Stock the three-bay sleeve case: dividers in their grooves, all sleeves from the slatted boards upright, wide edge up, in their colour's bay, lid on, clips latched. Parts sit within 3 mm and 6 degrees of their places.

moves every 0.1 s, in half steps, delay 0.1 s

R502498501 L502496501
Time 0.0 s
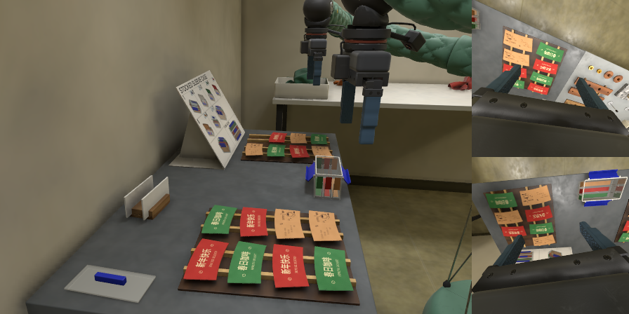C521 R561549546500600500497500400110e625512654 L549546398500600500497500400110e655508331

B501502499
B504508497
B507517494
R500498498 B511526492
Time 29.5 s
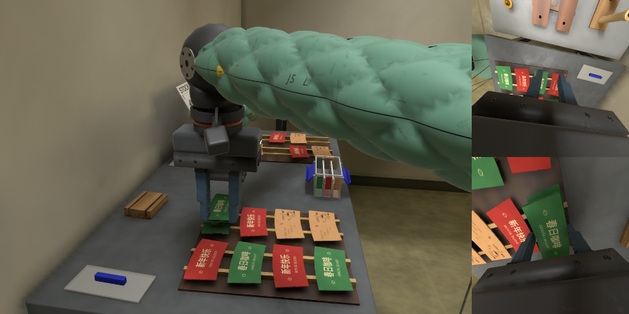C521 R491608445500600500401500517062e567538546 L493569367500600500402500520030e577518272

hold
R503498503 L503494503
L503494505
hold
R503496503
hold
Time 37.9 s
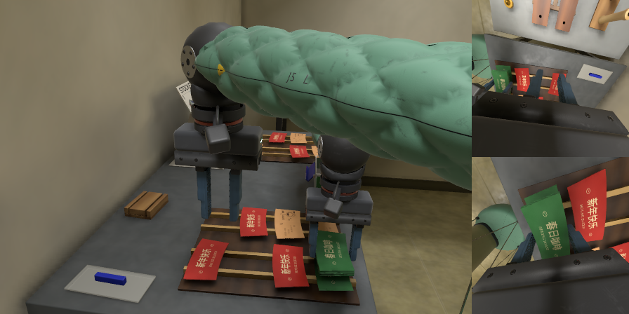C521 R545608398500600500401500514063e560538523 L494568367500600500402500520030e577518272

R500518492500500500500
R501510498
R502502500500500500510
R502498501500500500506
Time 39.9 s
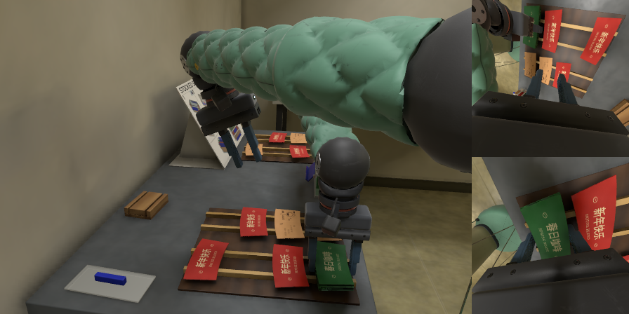C521 R544613396501600500401501515063e559541520 L507568425541591493410542515030e544511318

R497456521500500508500 L524496603496498478500e456514600
R487452553503500518500 L524494603497498480500e458520602
R478458582503500528500 L525494605497498480500e462522603
R474460600505500536500 L527498605496498478500e465526606
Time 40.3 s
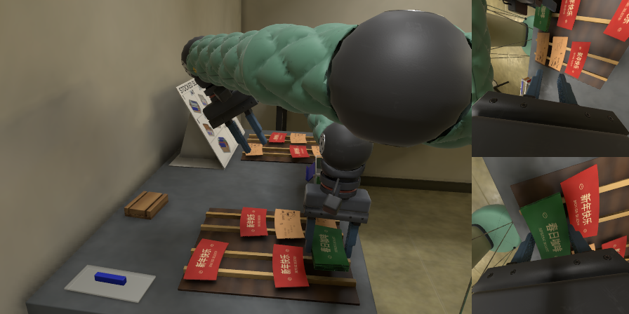C521 R542605406488599501402488515063e562533529 L512567447555583491418555513030e536513337

R473462604506500538500 L530500600499498480500e472526598
R474462600505500536500 L531510564498498486500
R473460598505502534500 L532522529500500492500
R474458600507502535500 L522518507
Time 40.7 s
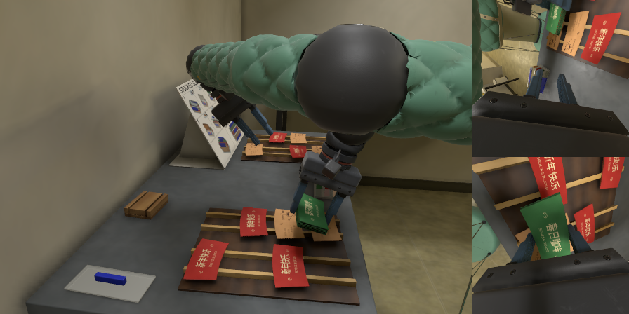C521 R536598427463593505408463514063e569522547 L518570461564577490424564511030e533517350

R474458602505500536500
R474460602505500536500e550472582
R474460602505500536500
R476458599505500536500
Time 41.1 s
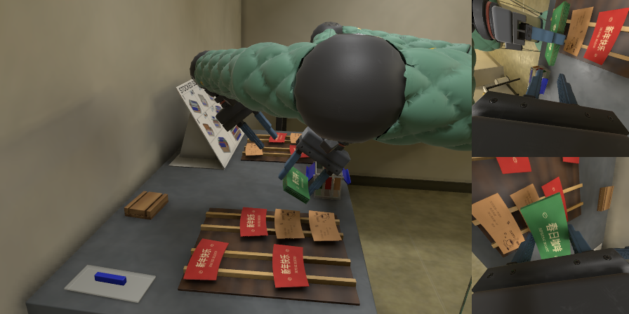C521 R531590449440580509421440512063e580515564 L519571461564576490425565511030e533518350

R477460595505500534500
R481466579505502528500
R486474559504502522500e534500545 L502498500
R495486530e518500522
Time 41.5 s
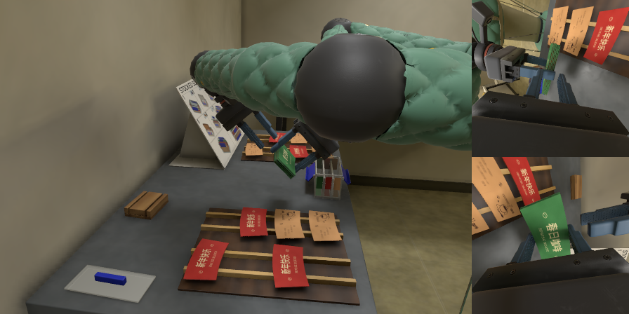C521 R527583464427567511434426510063e589514576 L519571461564576490424565511030e533518350

R498492509501500504500
hold
R501496498
hold
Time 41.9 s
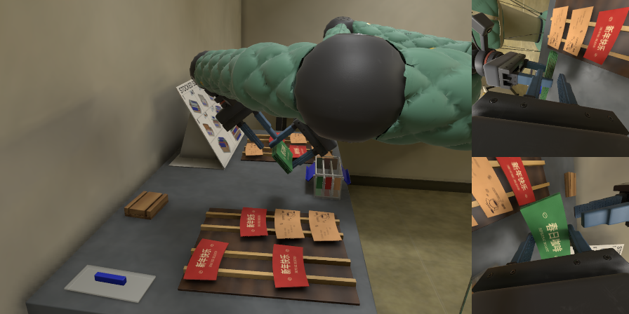C521 R526583467425565511436424510063e591513579 L519571461564576490425565511030e533518350

hold
hold
R501498498 L501498498
hold
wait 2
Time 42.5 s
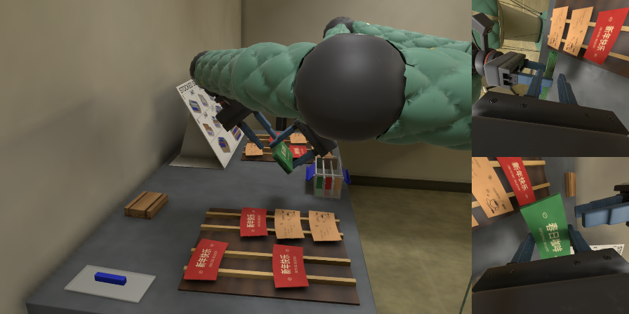C521 R526583466425565511436424510063e591513579 L519571461564576490424565511030e533518350

L514510498
L525522500
L526524497e497518503
L520518499e497514505
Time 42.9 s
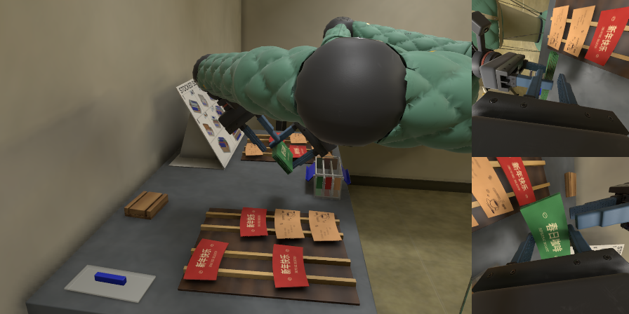C521 R526583466425565511436424510063e591513579 L522574461564576490425565511030e533519348

L512510499e496512509
hold
hold
L502496500500500500470
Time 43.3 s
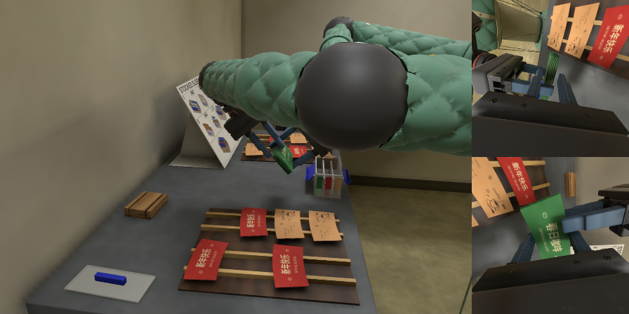C521 R526583466425565511436424510063e591513579 L524577461564576490425565511030e533520348

hold
hold
hold
hold
R502498500500500502500
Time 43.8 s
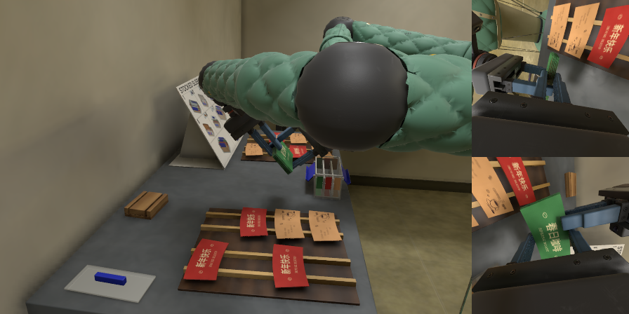C521 R526583466425565511436424510063e591513579 L524576461564576490425565511013e533520348

hold
hold
hold
hold
hold
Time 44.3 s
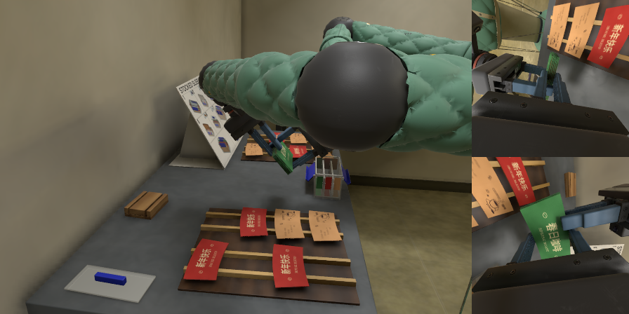C521 R526583466424564512436424510063e591513578 L524577461564576490424564511013e533520348

hold
hold
hold
hold
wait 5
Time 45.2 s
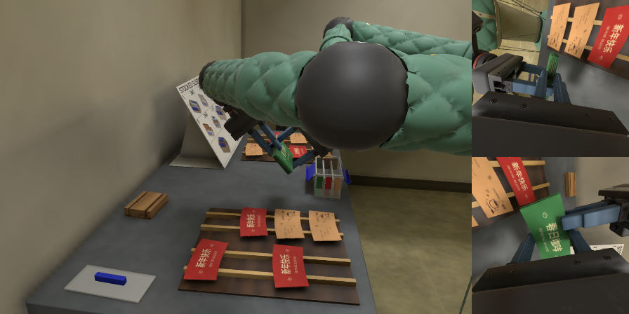C521 R526583466424564511436424510063e591513579 L524577461564576490424564511013e533520348

hold
hold
hold
hold
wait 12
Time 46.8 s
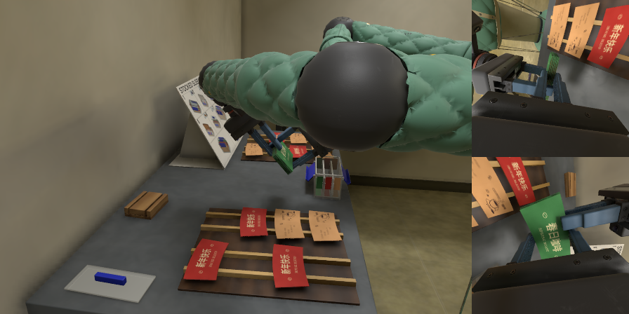C521 R526583466424564512436424510063e591513578 L524577461564576490424564511013e533520348

hold
hold
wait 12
R502496500500500500511
hold
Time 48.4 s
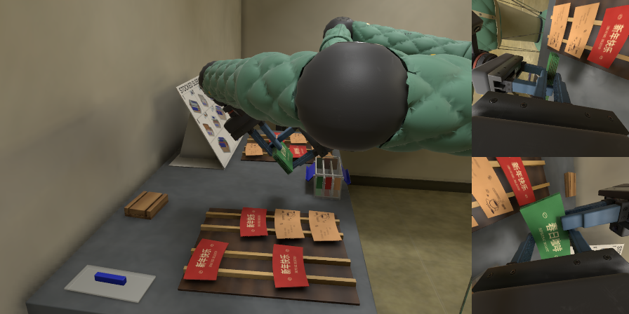C521 R526583466424564512436424510063e591513578 L524577461564576490424564511013e533520348

hold
hold
R506494499
R522480496
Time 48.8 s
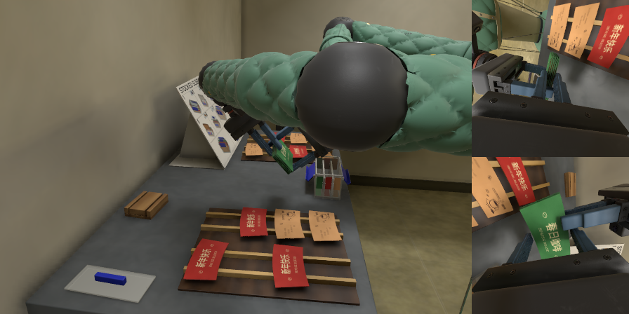C521 R526583467424565512436424510074e591513579 L524576461564576490425565511014e533520348

R541466498
R551462520500498494500
R550468549498498486495e558480555
R539482581497498480500
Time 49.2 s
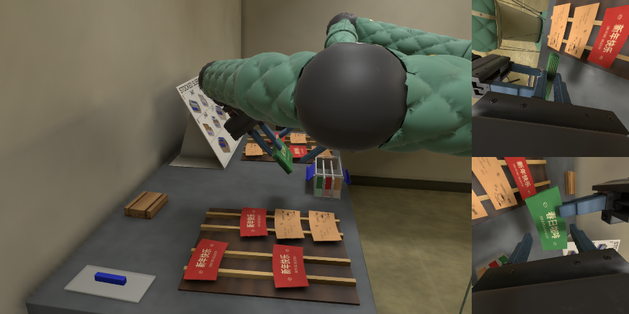C521 R536576471427568511433427510074e598508584 L524576461564576490425565511014e533520348

R528494600498498476500
R522504610497498474500
R520504610497498472500e605510580 L504498501500500502500
R520508609497498472500 L518500512501502510500
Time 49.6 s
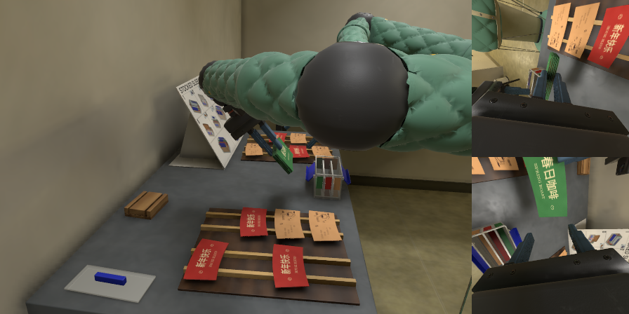C521 R541577493441580508421440510069e620509603 L524577461564577490424564511014e533520348

R521514606499498473500 L536502526503502520500
R523526606499498473500e586528552 L552504542506502530500e499478521
R522534604499498471500e577528542 L560504551507502535500e500468525
R520540602497498472500e569530536 L565502553506502538500e500464533
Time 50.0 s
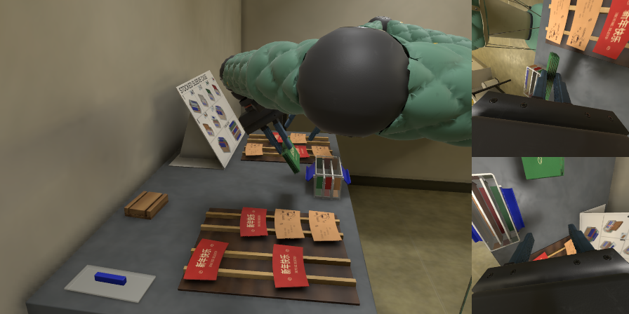C521 R546582515457590505410457509069e640514614 L534578469548588492414548515014e534514350

R519544598497498474500e561532530 L565504553506502538500e499466537
R520542596499498473500e554528525 L566502555508502537500e501462545
R521542598499498473500e549528521 L566502555508502539500
R521542600499498473500e546526519 L566500555508504539500
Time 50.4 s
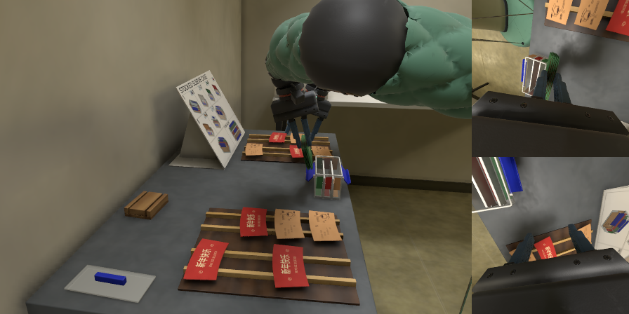C521 R550590534473596503404473509069e651518619 L546579479525597495405526517014e534507356

R521540598497498474500e536524513 L561500552507504535500
R521542598497498474500e527524510 L549512539505502528500
R520542594499498473500e518522508 L533518525503500518500
R514538569501498481500e505516503 L515516509502500508500
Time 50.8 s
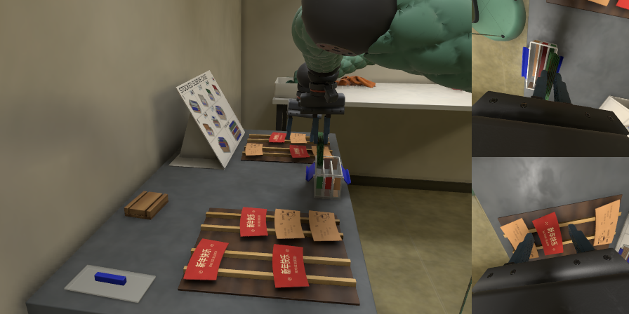C521 R555601557494600500400494507069e663524623 L558582490501600499402501520014e536496369

R509534543501500487500e498512500 L504508501
R504520517 L501502496
R503506503
hold
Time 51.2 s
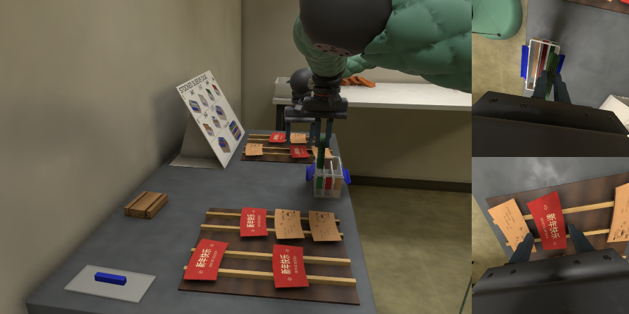C521 R556606563500600500400500507069e664526623 L558583490500600500402500520014e536497370

L502496500
R502498500
hold
hold
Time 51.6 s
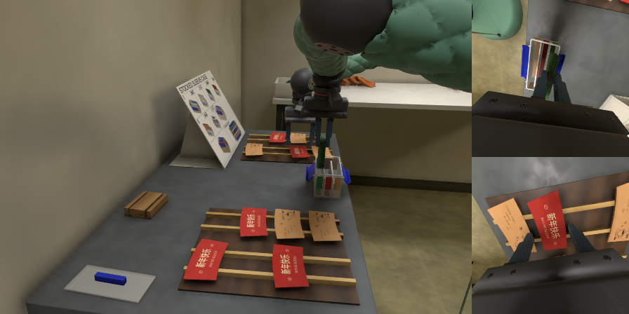C521 R556607563500600500400500507069e664526623 L558583490500600499402500520014e536497370

hold
R501494496 L501496496
hold
R499494496 L501498496
hold
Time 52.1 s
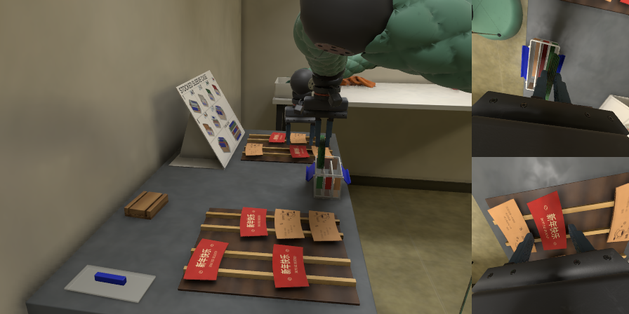C521 R556606563500600500400500507069e664526623 L558583490500600499402500520014e536497369

hold
hold
L501496498
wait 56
R503514497500498500500 L501504498
R504530499 L501512498
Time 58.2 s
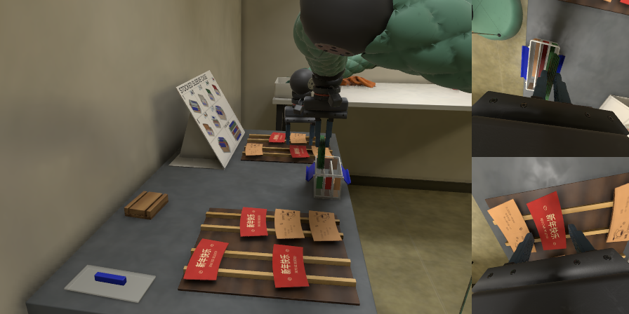C521 R555606563499600500400499507069e664526623 L558583490500600499402500520014e536497369

R502536500 L501518498
R500530498 L502518500
R501516498 L501520498
R501504498500500500481 L501522498
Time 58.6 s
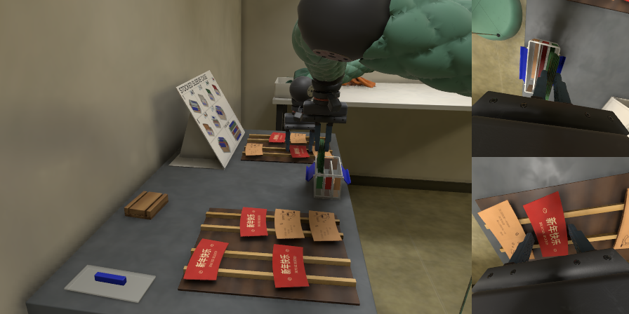C521 R556613563500600500400500506069e663528623 L558587490500600499402500520014e535499370

R501496498 L501530498
L502536500
L502538500e492528517
L501532498e494522516
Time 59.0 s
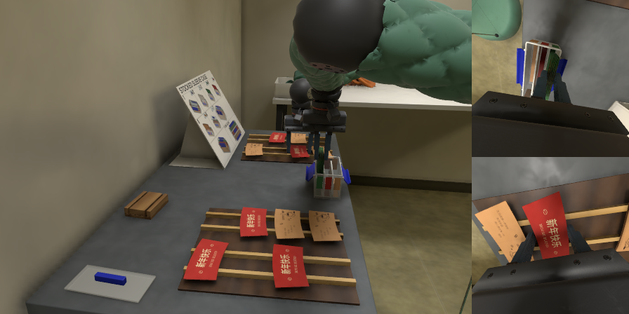C521 R556614563500600500400500506062e663528623 L558595490500600499402500520014e534504371

L503516497
R502492500 L503502497
R501476504
R496460516500502500500
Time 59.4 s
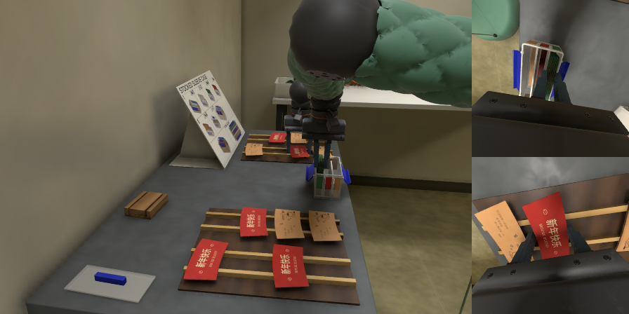C521 R556613563500600500400500506062e663528623 L558598490500600499402500520014e534505372

R487464545500506500500
R478478574500508500500e502498500
R471488590500510500500e504498501
R470488592502510500500e496500499
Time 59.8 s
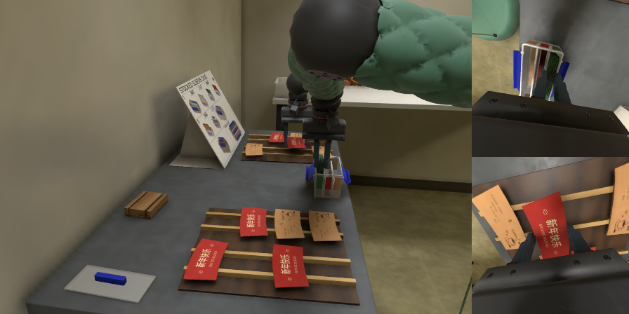C521 R552608574500600499401500511062e666527624 L558598490500600500402500520014e534505372

R472486592502508500500e491502498 L501498498
R471484590502508500500e487500497
R471486590502510501500e483500496
R472488586500510502500e483500496
